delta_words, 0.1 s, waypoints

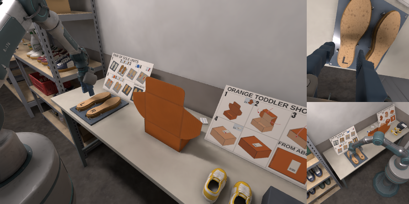R -401 511 881, 11 99 -8, 79 -13 -60, 60. Base. Camera 613, 0 54 84, 100 -1 0

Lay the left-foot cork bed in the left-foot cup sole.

R up 92 tipright 1 B500501500
